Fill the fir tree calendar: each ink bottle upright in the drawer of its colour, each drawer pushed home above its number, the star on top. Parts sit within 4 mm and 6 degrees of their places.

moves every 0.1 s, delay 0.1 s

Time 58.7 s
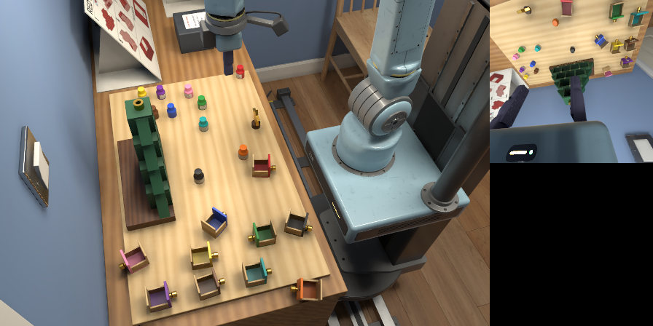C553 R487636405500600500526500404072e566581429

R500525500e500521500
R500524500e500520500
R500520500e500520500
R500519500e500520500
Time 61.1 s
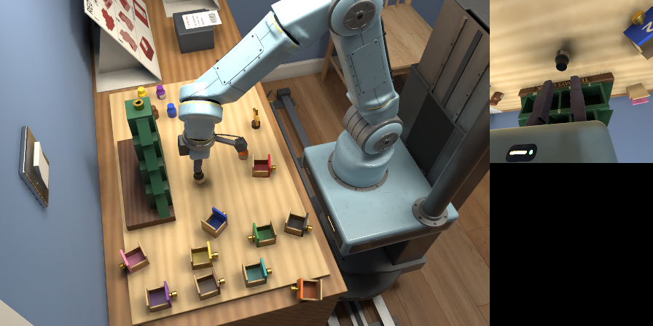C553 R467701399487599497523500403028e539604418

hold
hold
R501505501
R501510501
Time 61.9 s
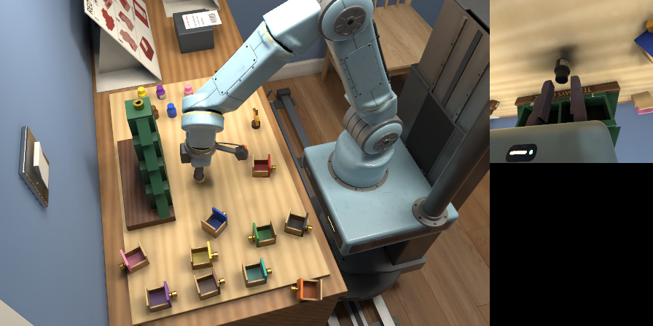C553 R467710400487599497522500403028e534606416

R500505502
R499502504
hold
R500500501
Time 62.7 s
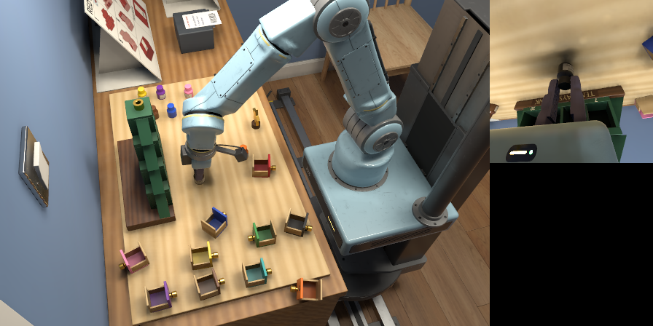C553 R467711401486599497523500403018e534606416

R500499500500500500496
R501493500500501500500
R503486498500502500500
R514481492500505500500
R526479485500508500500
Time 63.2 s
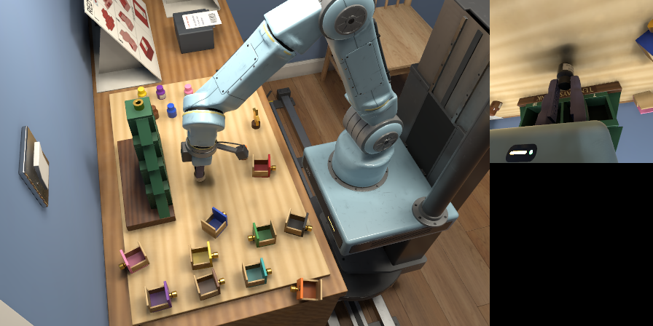C553 R469706399486599498519500402018e539604417

R536482480500510500500
R540487477500511500500
R542490475500511500500
R543492475500511500500
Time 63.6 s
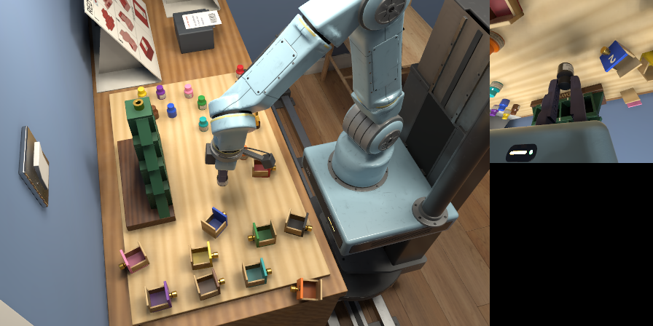C553 R486699389486599500503500400018e553599418

R544494475500511499500
R544495475500511499500
R544495474500512500500
R543496475500511500500
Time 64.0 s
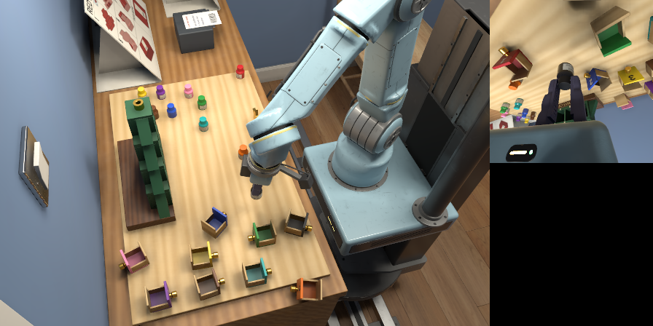C553 R506697378486599502486500401018e563597420

R541497476500511500500
R537499479500510500500
R525501485500507500500
R514502491500504499500
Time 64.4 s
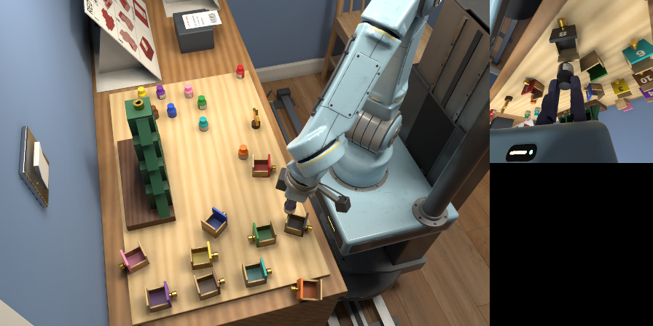C553 R521696369486599504472500404018e567597420

R506502496
hold
R500500500
hold
R500501500
R500508499500501500500
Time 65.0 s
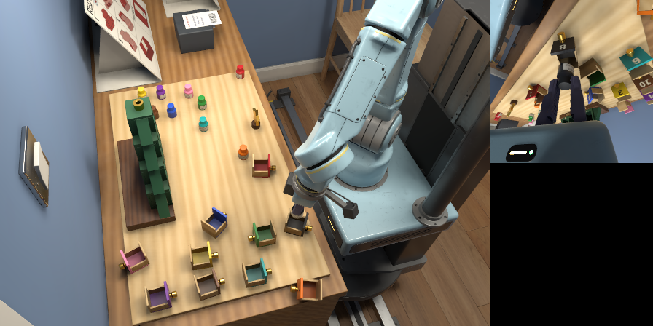C553 R523697368487599504471500404018e567597420

R501517499500502500500
R500525499
R500528500
R500522500
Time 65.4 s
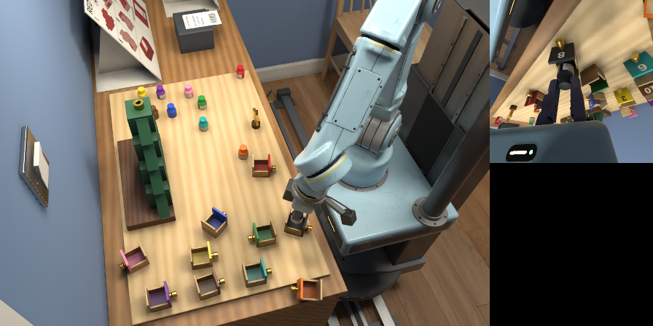C553 R523705368487599505469500405018e562598414

R500512500
R500505500
R500502500500500500510
R500500500500500500508
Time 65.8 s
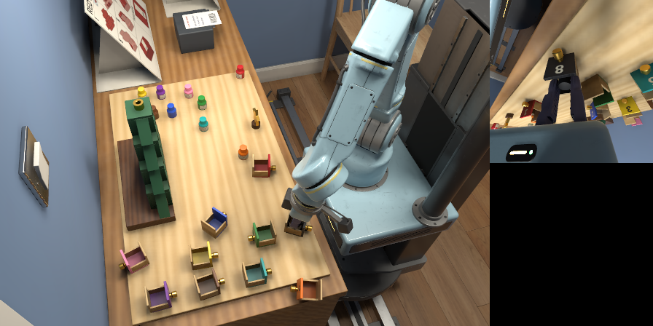C553 R523710368487599505469500405018e561599411

hold
hold
hold
hold
hold
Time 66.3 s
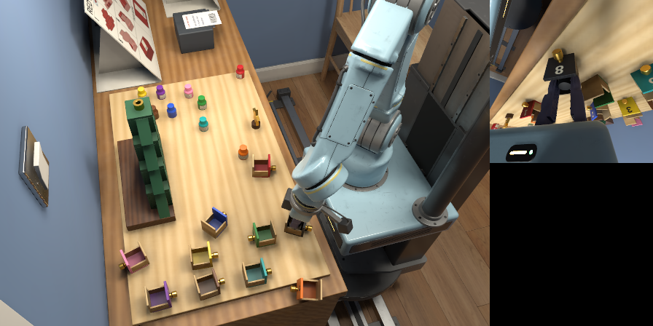C553 R523710368487599505469500405025e561599411

hold
hold
R500498499
R500496498500500501500
R500492499500500502500
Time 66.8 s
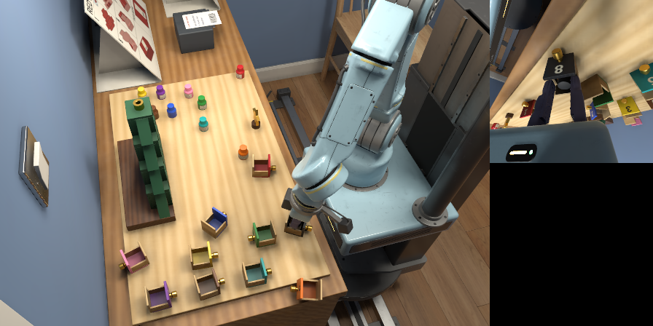C553 R523709367487599504469500405026e561599412

R501489499501501504500
R507491497504502509500
R514495495506503514500
R517500494506503516500
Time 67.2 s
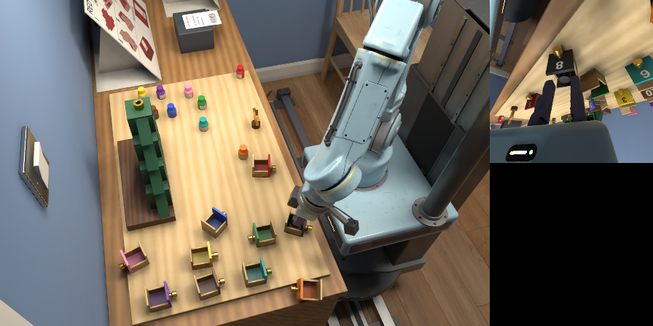C553 R526706366474596510466501406026e565598412

R517504494506503516500
R513506495504502513500
R508504497502501508500
R503502499501501504500
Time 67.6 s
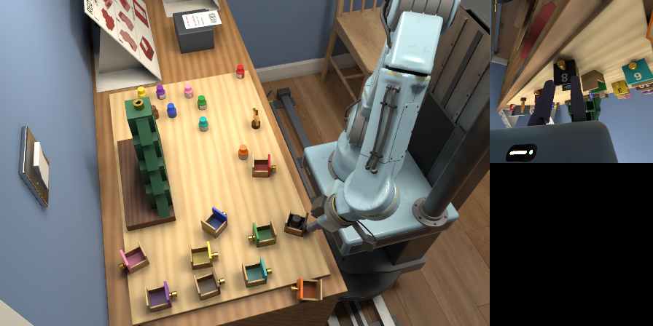C553 R532707364458589517464500407026e567599407

hold
hold
hold
R499504501500500500497
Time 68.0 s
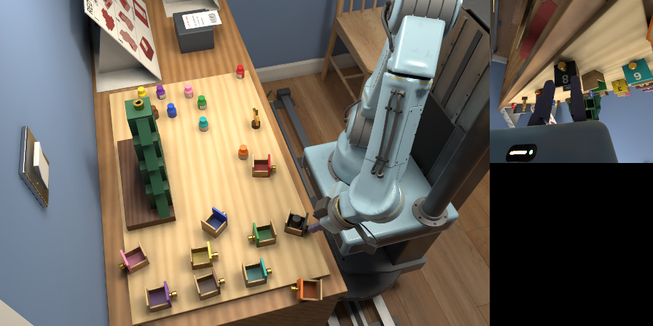C553 R532708364456588518463500407026e567600406

R498509501500500500497
R498515501
R498518501
R499514501
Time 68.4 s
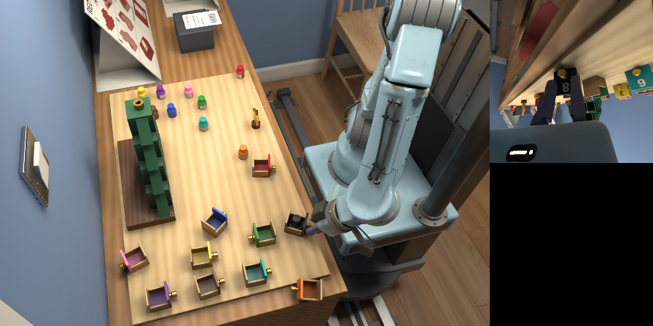C553 R531714364456588518463500407023e566601401

R500508501500499500493
R501505503
R501502504
R501500503
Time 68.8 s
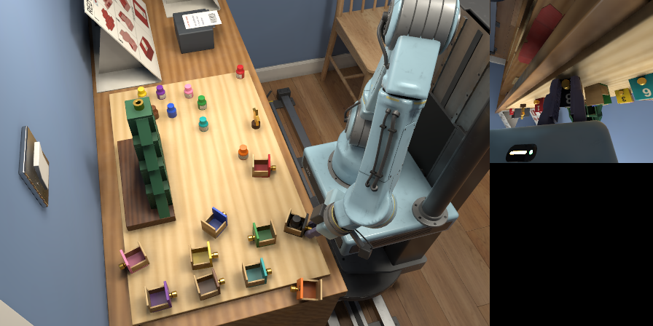C553 R531716365456588517464500407016e565602399

hold
hold
R500500500500500500484
hold
hold
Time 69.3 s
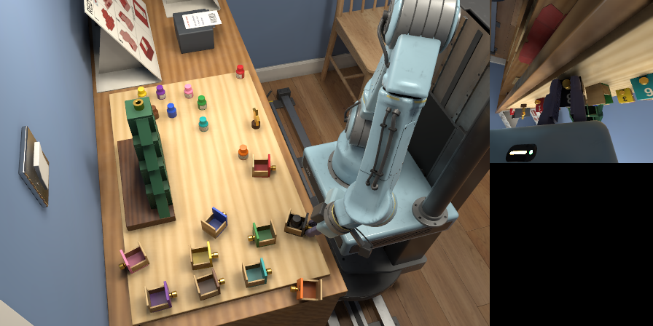C553 R532716366456588517464500407013e565602399

hold
hold
hold
R500499500
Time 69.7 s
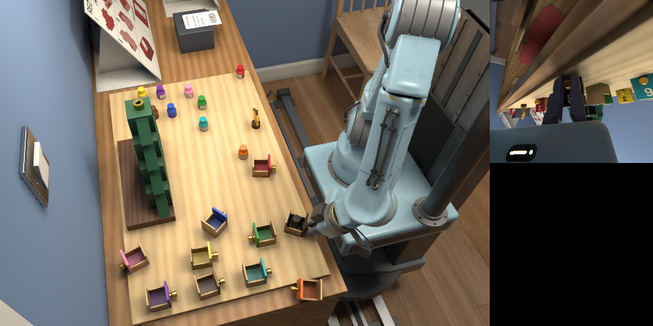C553 R532716366456588517464500407011e565602399

R500493500
R500484500500499500500
R500473500500497500500
R499467500500496500500
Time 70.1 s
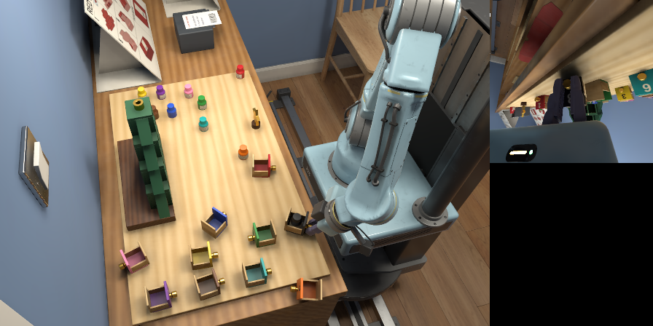C553 R532711366456588517465500406011e567600406

R491473503500496500500
R480482506501495500500
R466490509501493500500
R457494511500491500500
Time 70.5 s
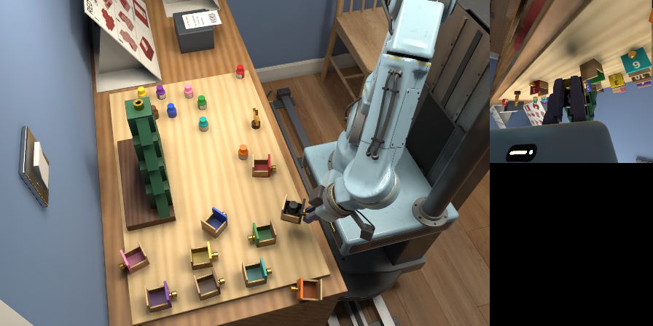C553 R525701367455588514472501404011e568598415

R452498514500490500500
R452499516500490500500
R453500520500489500500
R455500524499488501500
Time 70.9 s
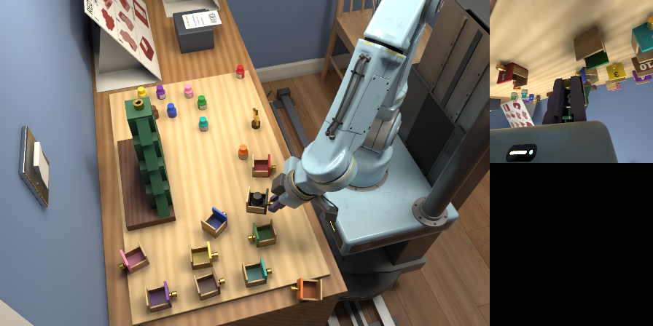C553 R505700374454589507487501401011e564598417

R460500529499488501500
R465500533500489500500
R470501535500490500500
R473503535500491500500
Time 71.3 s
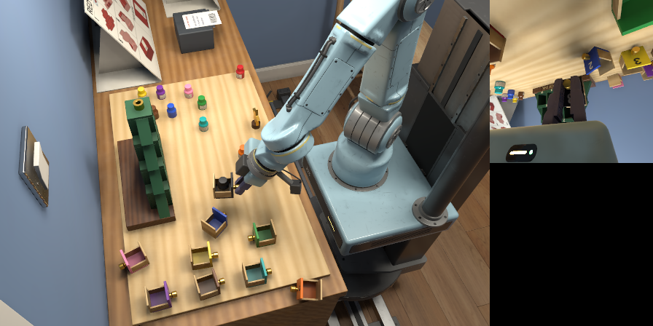C553 R488700387453588498504500400011e561598421

R476506531500492500500
R476510525500493500500
R475513521500494500500
R471513514500495500500
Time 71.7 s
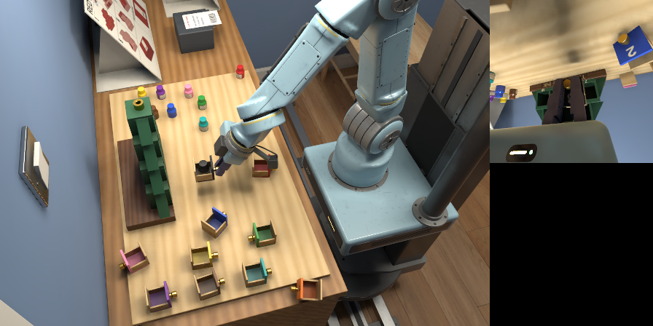C553 R477704400454588493516500401011e552599422

R468512507500495500500
R474508501
R485502498500498501500
R494499498
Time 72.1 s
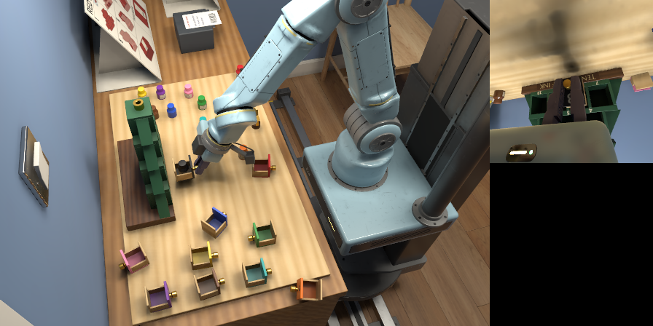C553 R465708403455589490521499402011e541602423

hold
R500500500
hold
hold
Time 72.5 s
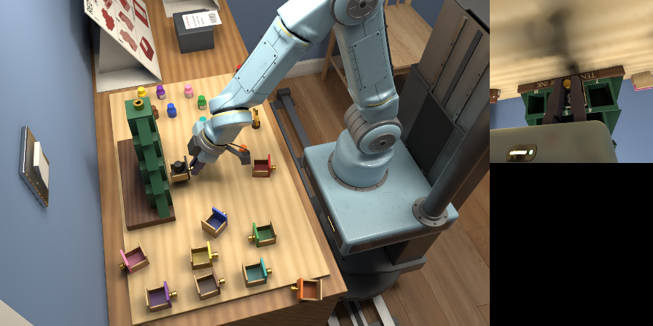C553 R464708402454588490522500402011e541602423

R499498499
R497497499
R495497499
R494499498
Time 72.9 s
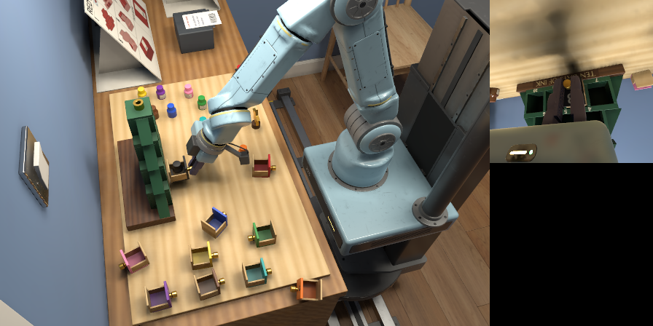C553 R463707402454588490522500402011e541602423

R494500498
R495500499
R495500499
R494500498
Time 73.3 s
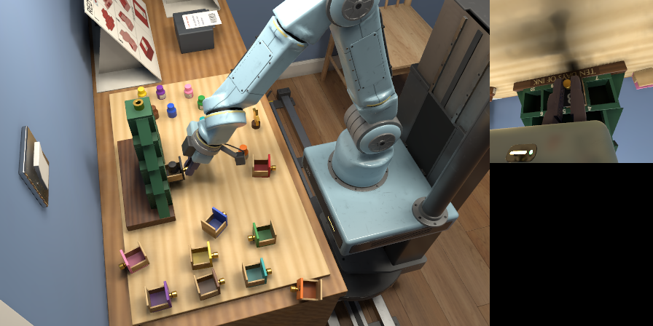C553 R461707401454588490522500402011e539603423

R494500498
R495499499
R495499499
R494500498
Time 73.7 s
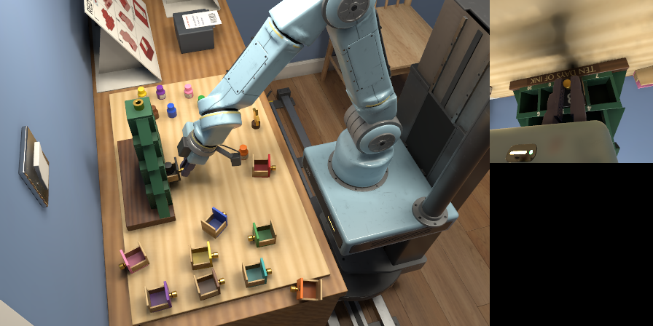C553 R458707400454588490522500402011e537604423

R494501498
R495500499
R495499499500499500500
R494499499
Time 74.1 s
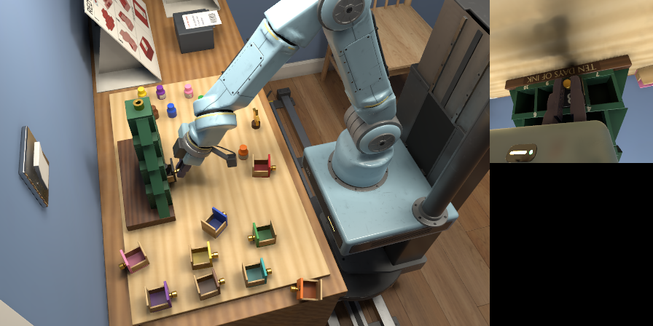C553 R456707400454588489522500403011e535604423

R494500498
R495501498
R495500499
R495500498
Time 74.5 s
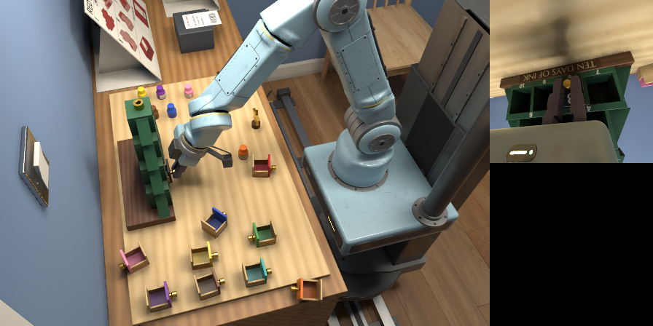C553 R453707399454588489523500403011e533605423

R495500498
R496500499
R497500499
R498500499
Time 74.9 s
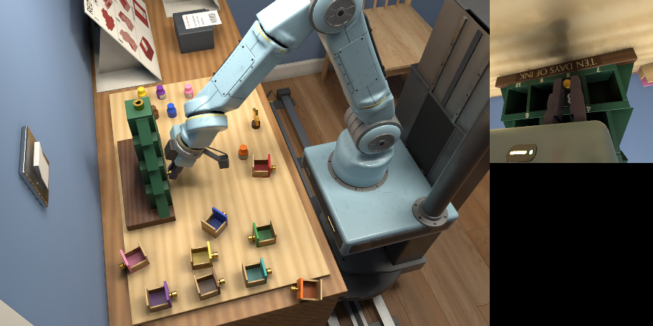C553 R451707399454588489522500403011e532606422

R498499499
R500500500
hold
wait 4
R500499500500500500510
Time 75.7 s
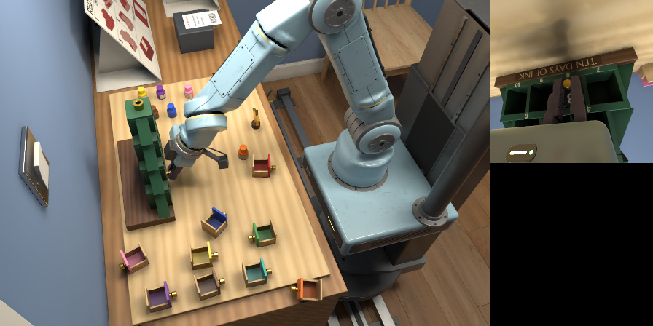C553 R451707399454588489523500403011e532606422

hold
hold
hold
hold
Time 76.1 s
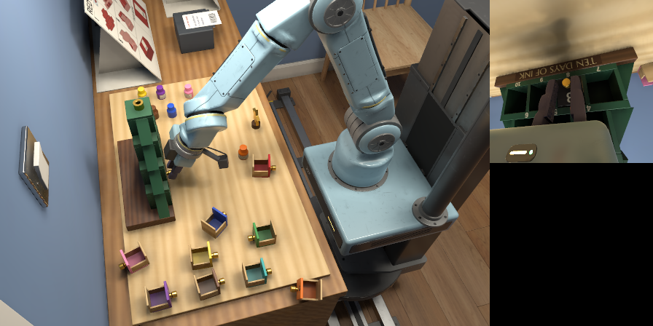C553 R451707399454588489522500403021e532606422

R502500499
R504500499
R510499502
R515497507500500499500
R515494520501499497500
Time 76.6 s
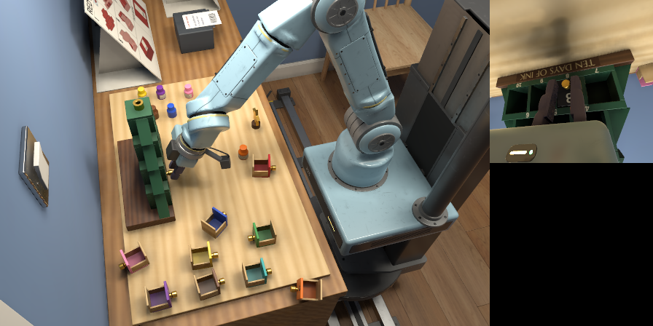C553 R454707399454588489523500403021e535604423

R508493534501498495507e510495522
R499492544502497493500e504498523
R493491547502496492500e497501524
R488491550503495490500
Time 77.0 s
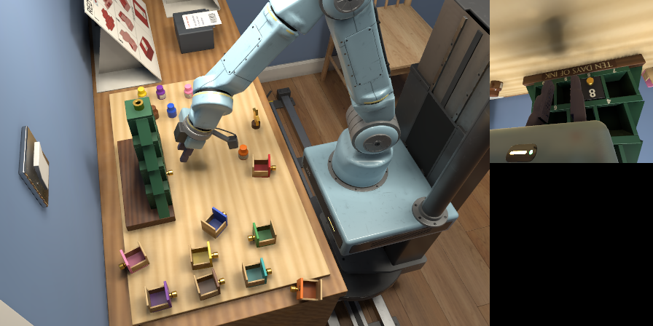C553 R457703415462592490526500403028e537603433

R486491551503494489500
R485493552503494489500
R484493553504495490500
R484497549504496492500
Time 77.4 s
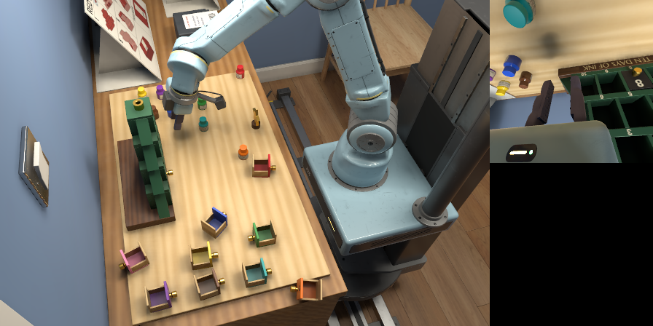C553 R451700438478597491534499406028e530607443

R486500546503496493500
R490505533502497495500
R494508518
R498506506
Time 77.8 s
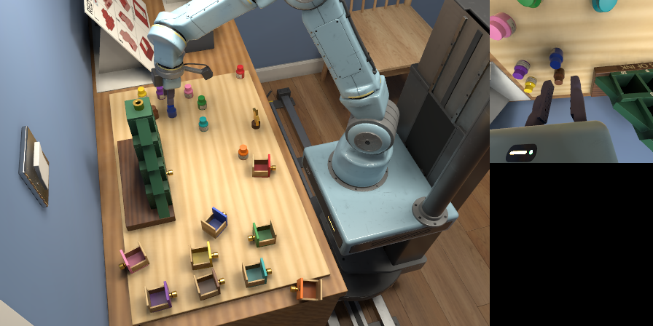C553 R445700454487599494538500408028e524612449

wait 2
R500500500
hold
R500503500
R501507500
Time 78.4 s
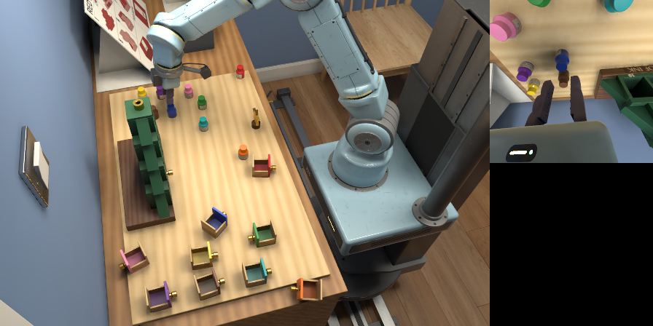C553 R445702455487599495538500408028e523612449

R501512501500500499500
R501518501
R501520501
R501514501
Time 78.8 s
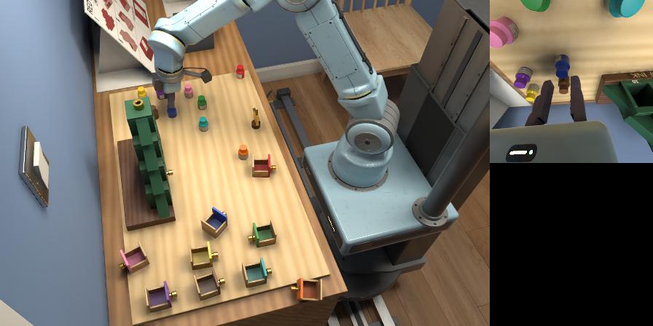C553 R445708456488599495538500408028e520614450

R500507501500500500494
R498503503
R498501503
hold
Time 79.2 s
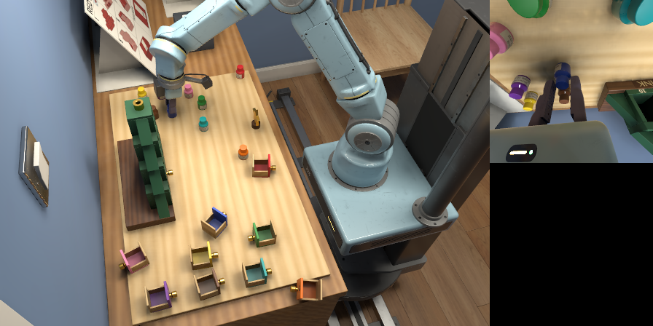C553 R445711457488599495538500408022e519615451

R500500500
R500500500500500500492
hold
hold
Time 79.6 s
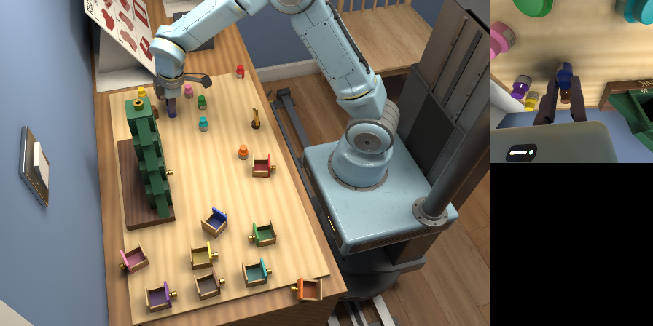C553 R445711457488599495538500408018e519615451

hold
R500497499500500500496
R501489498
R504482491500498501500
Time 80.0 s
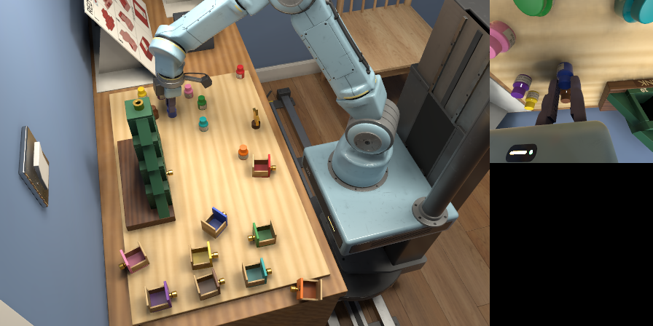C553 R445709457488599495538500408018e520614450

R510479476500496500500
R515481463500495500500
R518486455500493500500
R519490451500492500500
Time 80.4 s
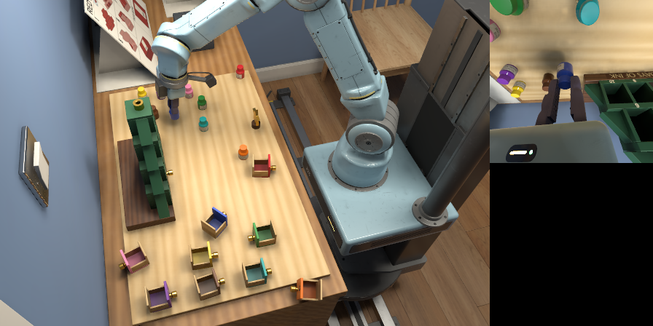C553 R451701442487599494545500411018e528608444

R520493449500491500500
R520495450500490500500
R520496451500490499500
R520496450500490499500
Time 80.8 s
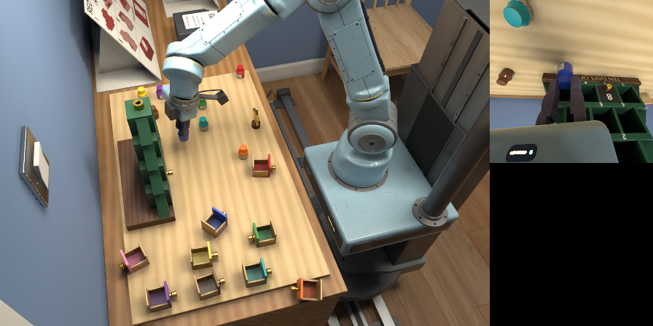C553 R460698420489599492558500418018e534605436

R520496450500490500500
R520496449500490500500
R520497449500490500500
R520497449499490500500
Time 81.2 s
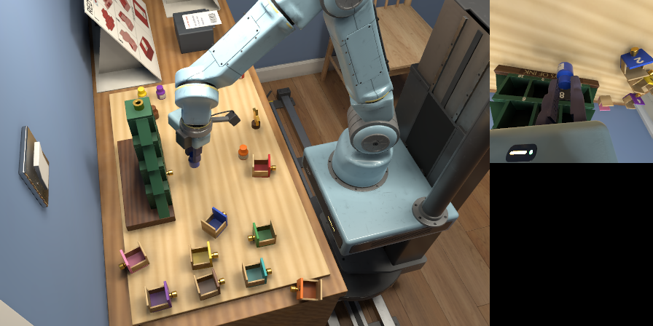C553 R468697398490599491569500428018e538603429

R520496450499491500500
R520497451500492500500
R519499453500494500500
R515501461500495500500
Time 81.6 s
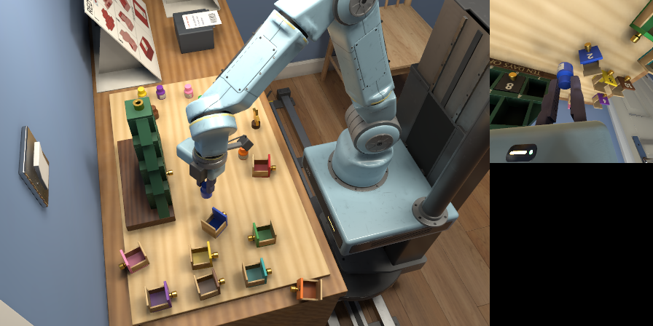C553 R478696374491599489578500438018e539603422

R509502475
R505502487
R502501495
hold
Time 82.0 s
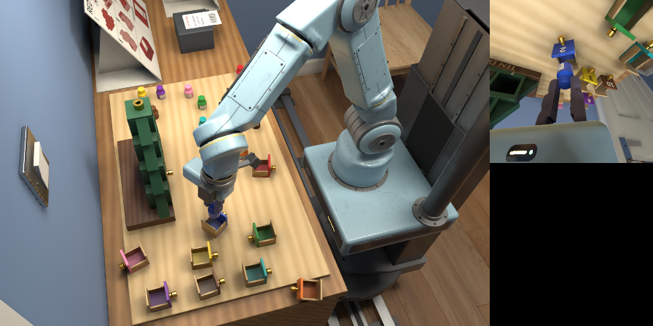C553 R480696368491599489579500439018e538604419

R500500500500499500500
hold
hold
R498509499
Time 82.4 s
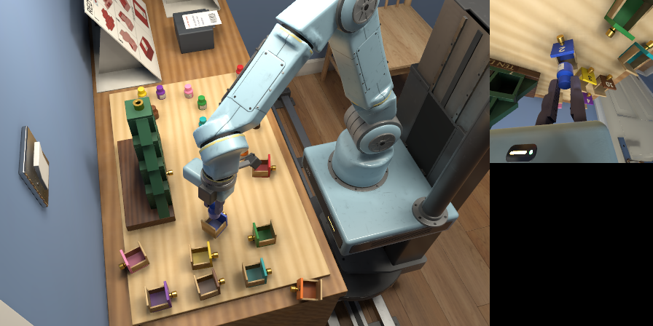C553 R480697368492599489580500439018e538604419

R497518498
R498525499
R500527500
R500521500
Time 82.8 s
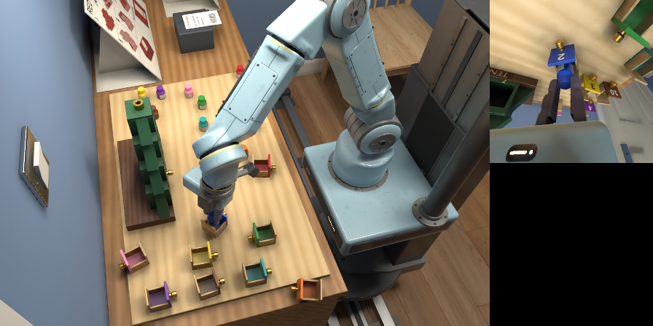C553 R479706368492599489580500439018e532606417

R500512500
R500505500
R500502500500501500510
R500501500500500500508
